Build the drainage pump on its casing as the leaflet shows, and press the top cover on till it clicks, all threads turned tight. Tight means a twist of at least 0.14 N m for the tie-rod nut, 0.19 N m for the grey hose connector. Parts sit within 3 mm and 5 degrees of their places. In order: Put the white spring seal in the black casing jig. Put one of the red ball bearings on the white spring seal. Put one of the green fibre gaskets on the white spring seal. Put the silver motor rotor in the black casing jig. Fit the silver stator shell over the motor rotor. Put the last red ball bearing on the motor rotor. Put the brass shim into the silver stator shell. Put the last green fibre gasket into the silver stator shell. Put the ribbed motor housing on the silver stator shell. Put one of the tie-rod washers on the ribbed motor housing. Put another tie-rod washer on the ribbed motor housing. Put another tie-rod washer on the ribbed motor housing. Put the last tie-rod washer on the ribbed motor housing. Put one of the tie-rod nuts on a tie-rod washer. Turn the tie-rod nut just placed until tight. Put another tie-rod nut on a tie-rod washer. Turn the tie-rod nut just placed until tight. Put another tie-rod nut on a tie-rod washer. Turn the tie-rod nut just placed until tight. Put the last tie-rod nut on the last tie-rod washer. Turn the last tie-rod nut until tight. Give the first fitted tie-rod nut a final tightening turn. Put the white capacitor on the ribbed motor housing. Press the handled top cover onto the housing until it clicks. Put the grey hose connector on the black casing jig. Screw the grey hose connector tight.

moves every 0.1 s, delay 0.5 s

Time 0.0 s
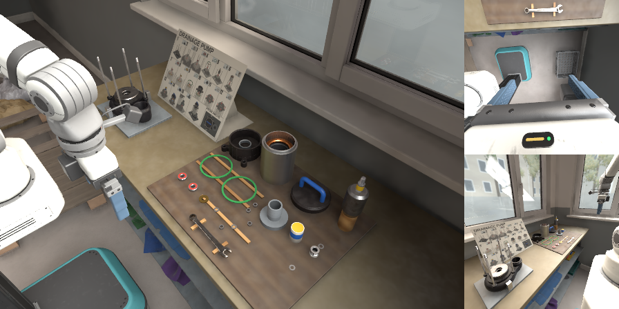C543 R441622348499600500568501426110e364530388

hold
R502499505
R505498513500500499500
R511500529
R518504546
R523507558
R525510564
R525511566
R526513566
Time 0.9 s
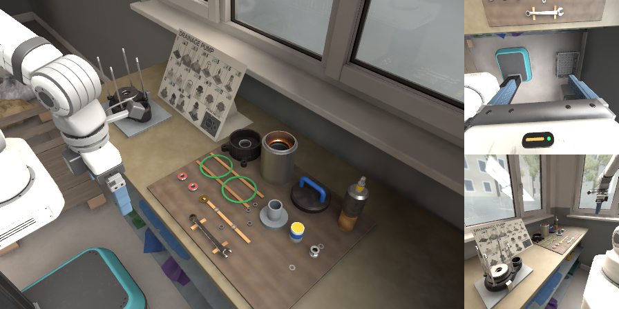C543 R443622352500600500568500426110e364530388

R524513561
R520513554
R515511540
R510509525
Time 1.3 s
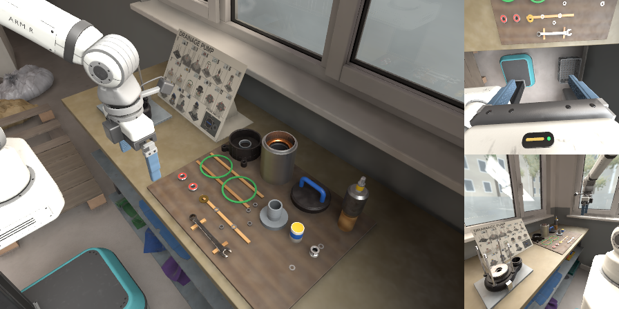C543 R454626380500600499568500426110e369531394

R505505512
hold
R500501500
hold
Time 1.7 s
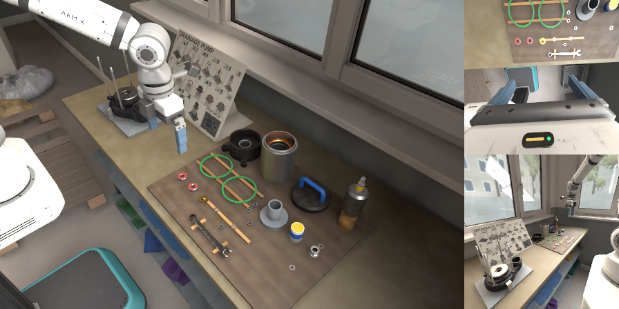C543 R462631401500600499568499426110e376533398

R500500500
B497500500
B488500500
B477500500
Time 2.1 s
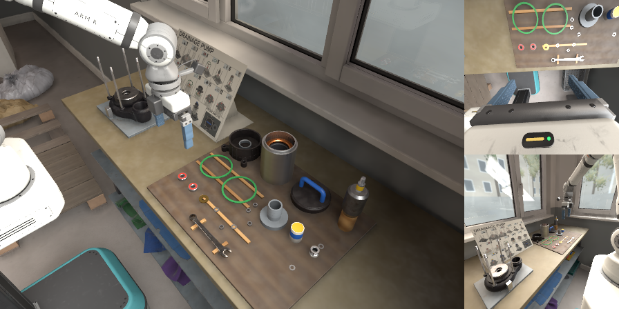C543 R464633406500600499568500426110e380534401

B468500500
B460500500
B453500500
B450500500
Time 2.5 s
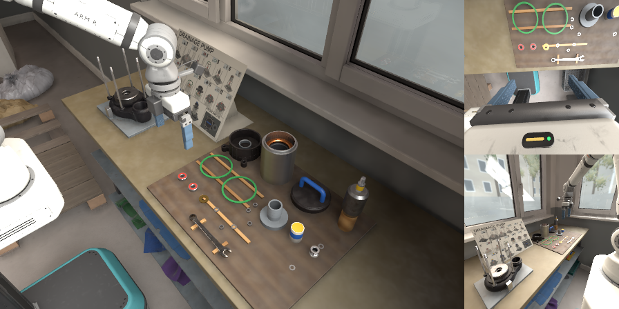C543 R464633406500600499568500426110e379534400

B450500500
B452500500
B457500500
B466500500
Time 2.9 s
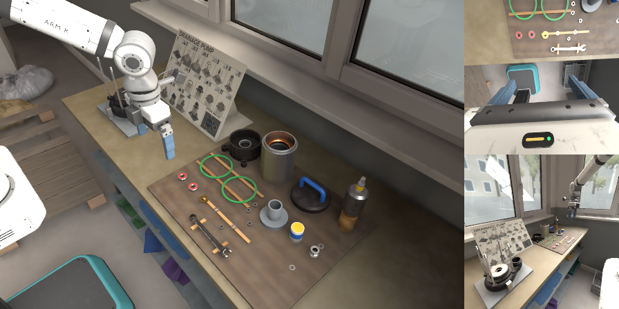C543 R452633395500600499568500426110e370534391

B476500500
B487500500
B495500497
B499500488
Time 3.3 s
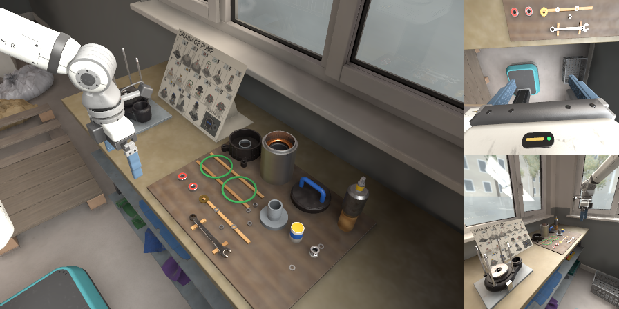C543 R435633379500600500568500426110e351534374

B500500475
R500500499 B501500460
R500500498 B501499446
B501499433
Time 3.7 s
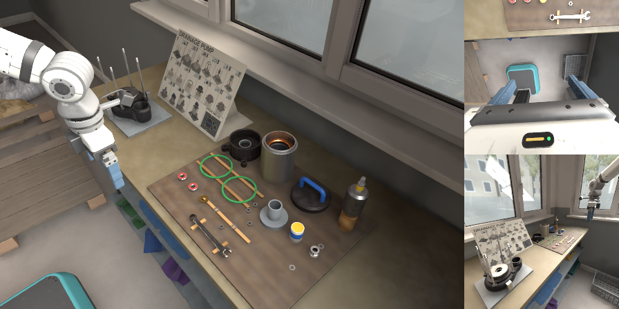C543 R430633375500600500568500426110e346534370

B501499420
R500500499500501500500 B501498410
B501498401
R500500499 B500497394
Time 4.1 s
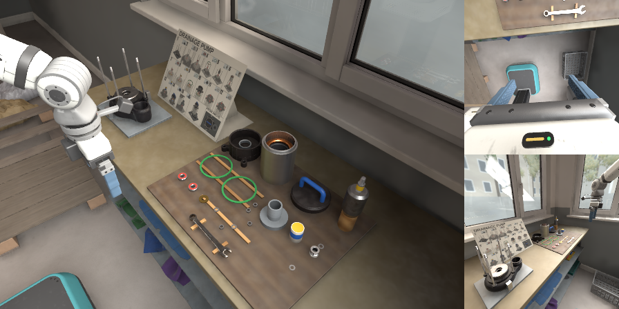C543 R431633368500600500564500423110e346534368

B500496390
B501494390
B501494390
B500494393
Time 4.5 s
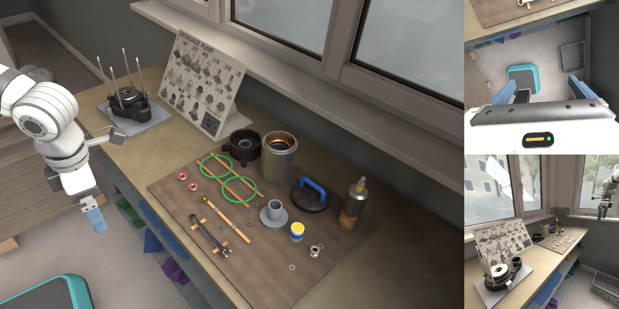C543 R431633346500600500549500413110e347534361

B501491402
B502489413
B500491422
B500489432
